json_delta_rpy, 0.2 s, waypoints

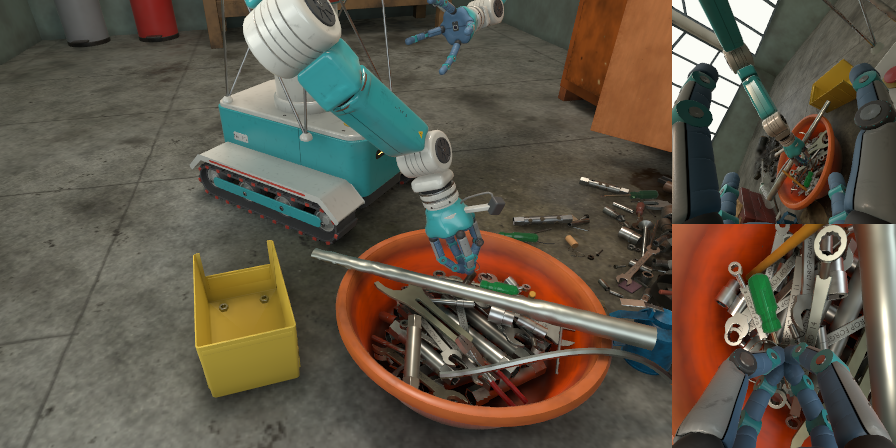R 549 -249 124, 44 3 -90, -58 -75 -31, 0, tips 0 -7 123, 8 0 124, 0 6 121, -7 0 121. L 299 90 413, -8 -99 -7, -96 10 -25, 126, tips 0 73 123, 73 0 123, 0 -73 123, -73 0 123. Camera 758 -880 646, -51 65 -56, 80 60 -3

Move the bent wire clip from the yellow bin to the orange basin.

{"right": {"position": {"x": 0.2, "y": 0.0, "z": -3.6}, "thumb": {"thumb_x": 0.0, "thumb_y": 4.4, "thumb_z": -2.0}, "index": {"index_x": -6.8, "index_y": 0.0, "index_z": -3.0}, "middle": {"middle_x": 0.0, "middle_y": -16.5, "middle_z": -11.7}, "ring": {"ring_x": 16.9, "ring_y": 0.0, "ring_z": -11.7}}, "left": {"position": {"x": -0.2, "y": -0.1, "z": 0.1}}}
